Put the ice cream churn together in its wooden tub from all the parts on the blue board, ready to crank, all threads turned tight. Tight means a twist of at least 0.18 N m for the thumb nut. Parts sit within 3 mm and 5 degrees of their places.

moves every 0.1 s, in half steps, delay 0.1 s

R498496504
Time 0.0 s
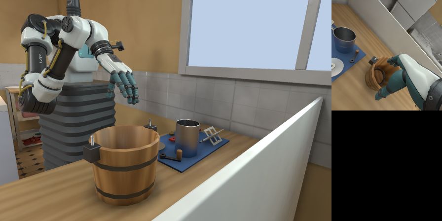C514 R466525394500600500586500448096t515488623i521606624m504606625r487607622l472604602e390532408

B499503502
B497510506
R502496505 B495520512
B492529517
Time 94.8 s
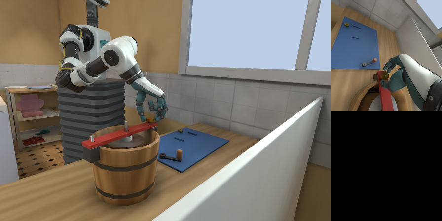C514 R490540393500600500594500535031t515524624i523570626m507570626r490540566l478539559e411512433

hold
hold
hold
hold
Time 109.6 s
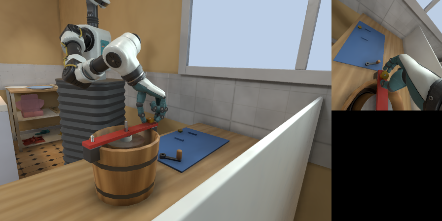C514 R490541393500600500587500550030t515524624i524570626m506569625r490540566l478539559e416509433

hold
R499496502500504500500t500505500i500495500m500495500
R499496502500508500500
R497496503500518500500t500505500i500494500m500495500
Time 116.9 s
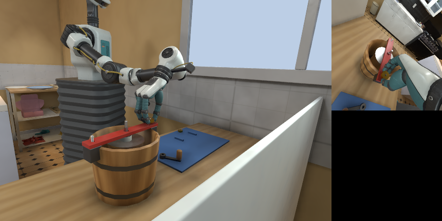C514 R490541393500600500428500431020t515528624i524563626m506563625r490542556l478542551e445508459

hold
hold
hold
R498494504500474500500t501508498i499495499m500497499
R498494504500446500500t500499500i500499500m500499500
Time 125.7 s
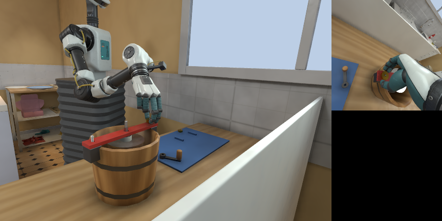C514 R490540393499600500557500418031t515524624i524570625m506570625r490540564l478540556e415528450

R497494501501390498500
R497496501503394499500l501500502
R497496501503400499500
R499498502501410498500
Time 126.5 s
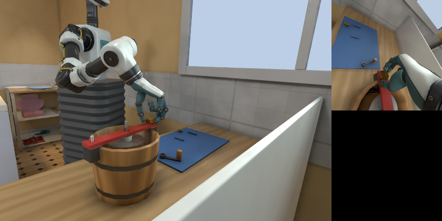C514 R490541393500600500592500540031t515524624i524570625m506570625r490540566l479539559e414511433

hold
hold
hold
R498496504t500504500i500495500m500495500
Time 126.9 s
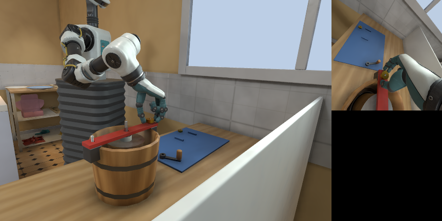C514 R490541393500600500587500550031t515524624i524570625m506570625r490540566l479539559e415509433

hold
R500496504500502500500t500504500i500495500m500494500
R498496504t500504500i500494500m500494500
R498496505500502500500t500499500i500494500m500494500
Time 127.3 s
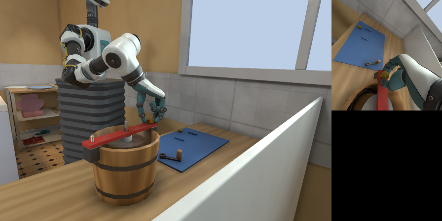C514 R490541393500600500587500549023t515526624i524565626m506564626r490540566l479539559e415509433

R497496503500504500500t500506499i499497499m500497499
R497498503500504500500t502518495i498493497m500493496r500501498l500500498
R497498503500506500500t503530489i498488495m500488493r500500497
R497496503500506500500t504531488i498486495m499486493r500500497l501500497
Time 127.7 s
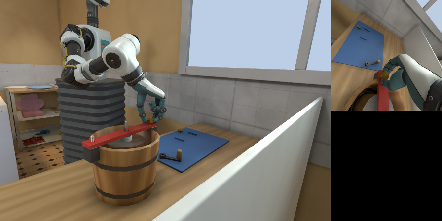C514 R490541393500600500588500547020t515528624i524563625m506563625r490540564l479540558e414510433

R498496504500506500500t504531488i498485495m499485493r500500497
R498494504500508500500r500500497l501501498
R498494504500512500500r500500497l500500498
R498496504498514499500r500500497l500500498
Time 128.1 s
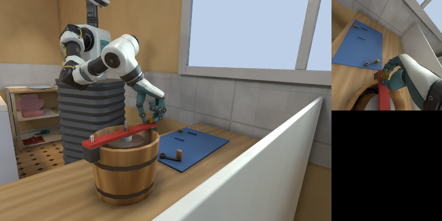C514 R490541393500600501591500542019t514529624i524562625m506563625r490540561l479540555e413511433

R498496504498516499500
R498496504500518500500r500501497l500501498
R498494504500524500500
R498494504500528500500
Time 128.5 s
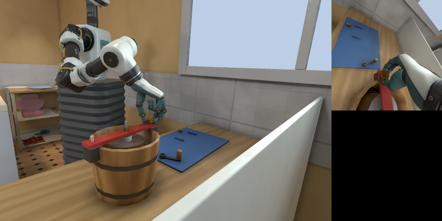C514 R490541393500600500595500531019t514529624i524562625m506563625r490541558l478541553e410513433

R498496504500530500500t505530488i497485494r500501499l500501498
R498496504500530500500
R498494504500530500500
R498494504500532500500t506530488r499501499
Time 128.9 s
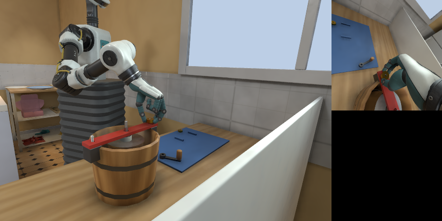C514 R490541393500600500599500511019t514529624i524562625m506563625r490542557l478542551e406516434

R498496504498532499500
R498496504498530499500
R498494504500530500500
R498494504500530500500
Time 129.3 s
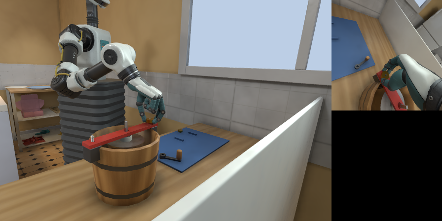C514 R490541393501600500599499489019t515529624i524563625m506563625r489542556l478542551e403519435

R498496504499530502500
R498496504499530502500
R498494504500530500500
R498494504500530500500
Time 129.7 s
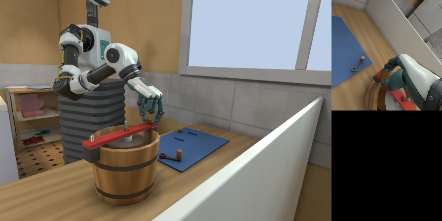C514 R490541393500600500594500465019t515529624i524563625m506563625r489542556l478542551e404523439

R498496504500530500500
R498496504500532500500
R498494504499532502500
R498494504499530502500
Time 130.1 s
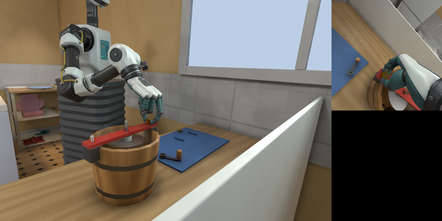C514 R490541393500600500584500446019t515529624i524563625m506563625r489542556l478542551e406526442

R498496504500530500500
R498494504498530499500
R498494504498530499500
R498494504499530502500
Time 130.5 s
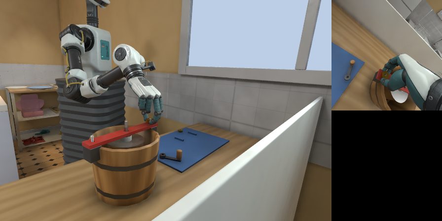C514 R490541393501600500571500429019t516529624i524563625m506563625r489542556l478542551e410528447

R498496504499530502500
R498496504500530500500
R498494504500532500500
R499494502500530500500
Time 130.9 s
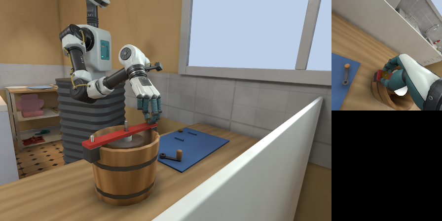C514 R490541393500600500556500417019t516529624i524563625m506563625r489542556l478542551e414529450

R499496502500530500500
R498494504500530500500
R498494504499532502500
R498496504499530502500
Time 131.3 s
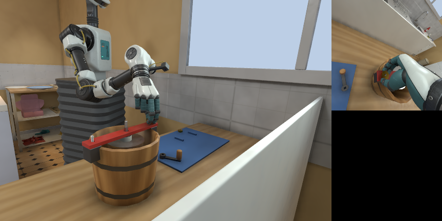C514 R490541393500600500534500406019t516529624i524563625m506562625r489542556l478542551e420528454

R498494504500530500500
R498494504500530500500
R499494502500530500500
R499494502500530500500
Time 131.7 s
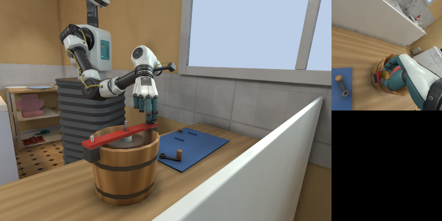C514 R490541393500600500516500401019t516529624i524563625m506562625r489542556l478542551e424527457

R498494504500532500500
R498494504499532502500t503530488i497484494r500501500
R499494502499530502500
R498494504500530500500
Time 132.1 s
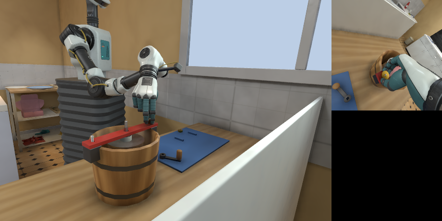C514 R490541393500600500492500400019t515529624i524563625m506562625r490543556l478542551e430524459

R498494504498530499500
R498494504498532499500
R498494504500530500500
R498494504500530500500
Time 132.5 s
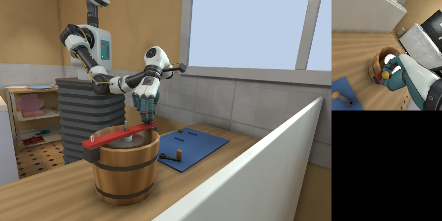C514 R490541393500600500473500404019t515529624i524563625m506563625r490543556l478542551e433522460

R498494504500530500500
R498494504500532500500
R497494503500532500500
R497494503500530500500
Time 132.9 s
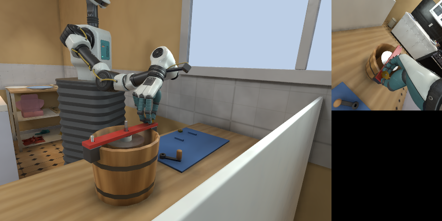C514 R490541393500600500451500413019t515529624i524563625m506562625r490543556l478542551e439516460

R497494503500530500500
R497494503500530500500
R498494504500530500500
R498494504500528500500
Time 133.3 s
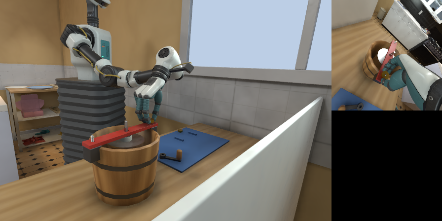C514 R490541393500600500436500423019t515529624i524563625m506562625r490543556l478542551e442512460

R497494503500520500500
hold
hold
hold
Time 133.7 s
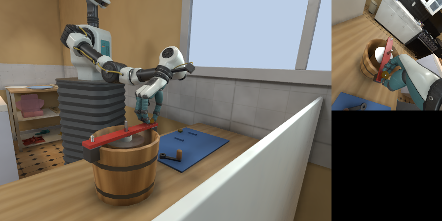C514 R490541393500600500427500431019t515529624i524563625m506562625r490543556l478542551e445507459

R498494504500474500500t502516495i499492497m500492497
R498492504500444500500t500501500i500499500m500499500
R498492504500418500500t500498500i500502500m500502500
R498492504500404500500t499496500i500504500m500504500
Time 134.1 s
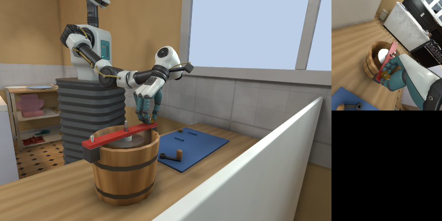C514 R490541393500600500454500411022t516527624i524565626m506564626r490543556l478542551e439517460

R498492504500394500500t499496500i500505500m500506500r500499502l500499501
R498494504500392500500i499505500m500506500r500500504l501497503
R499496502498394499500t499499500i499502500m500503500r500499504l501498505
R501496503501398498500r501497504
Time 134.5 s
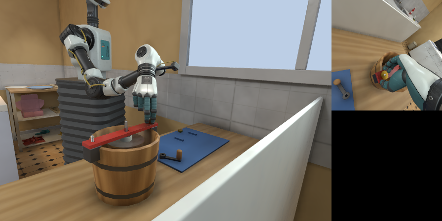C514 R490540393500600500517500401032t515523624i524570625m506570626r490542559l478540553e427526458

R500496504501400498500r500498504l500500502
R498496504501398498500r500499505l500501503
R499496502500392500500
R499496502502390501500l500500502
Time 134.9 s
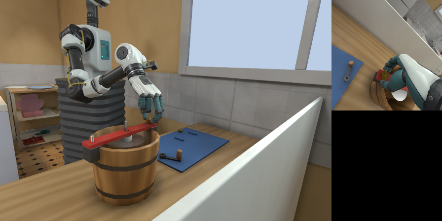C514 R490540393500600499578500437031t515524624i523570625m506570626r490540565l478540557e411528447

R499496502503394499500
R499496502503400499500l500500501
R499498502503412499500l501500501
R499498502503420499500
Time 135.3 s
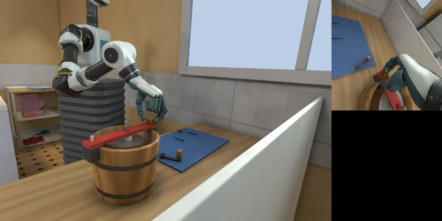C514 R490540393499600499600501504031t515524624i523570625m506570626r490540566l478540559e405519435

R497498501501432498500
R497498501501444498500
R498498504500464500500
R498496504
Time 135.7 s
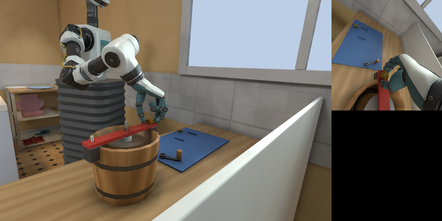C514 R490541393500600500588500547031t515524624i523570625m506570626r490540566l479540559e413511433

hold
hold
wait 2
Rt500505500i500495500m501494500
hold
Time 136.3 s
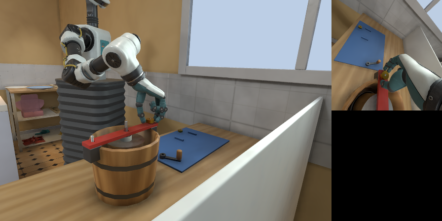C514 R490541393500600500587500550031t515524624i523570625m506570626r490540566l479540559e415509433

R498498504501502498500t500505500i500495500m500494500
Rt500499500i500495500
R498498504500504500500i500495500m500499499
Rt501507498i500497499m500496498
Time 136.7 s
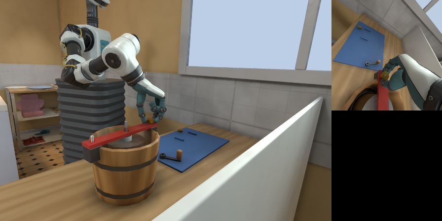C514 R490541393500600500587499549023t515526625i524564626m506565626r490540566l479540559e415510433

R497498501500504500500t502520494i499493497m500491496r500500498l500500498
R497496501500506500500t503525493i499491497m499489496r500500497
R498496504500506500500t502523493i498491497l501500497
R498496504498508499500t502521493i498490497r500500497
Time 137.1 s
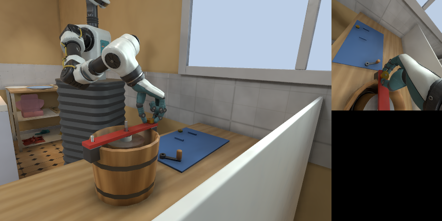C514 R490541393500600501589500546020t515529624i524563625m506563625r490540564l479540557e414510433

R498496504498510499500r500500497l501501498
R499496502500512500500l500500498
R499496502500514500500r500500497l500500498
R499496502500518500500
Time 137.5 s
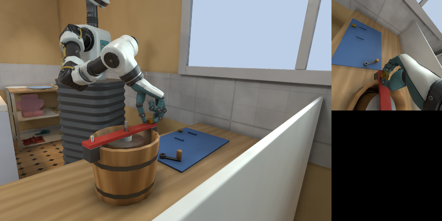C514 R490541393500600500593500538019t514529624i524563625m506563625r490540560l479540554e412512433

R499496502500522500500r500501497l500501498
R499494502500526500500
R501496503498530499500t503522493i498489496m500489496r500501498l500501498
R501496503498530499500t503524492i498488496m500488495r500501498
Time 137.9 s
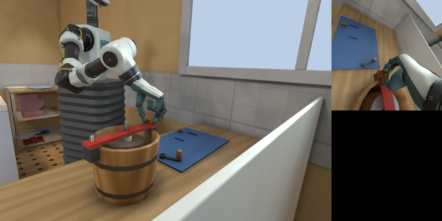C514 R490541393500600500598500521019t514529624i524563625m506563625r490541557l478541552e408515433

R498496504500530500500t504525491i498487496l500501499
R499496502500530500500t504528489i498486495m500487494r499501499
R499496502500532500500t505530489m500486494r499502499
R499496502500532500500
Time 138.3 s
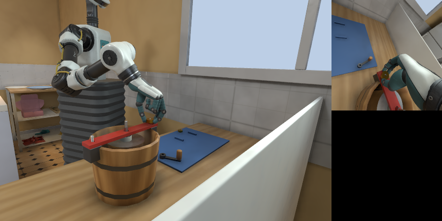C514 R490541393500600500600500500019t513529624i524562625m507563625r490542556l478542551e404518434

R499496502500532500500
R499496502499530502500
R499496502499530502500
R499496502500530500500
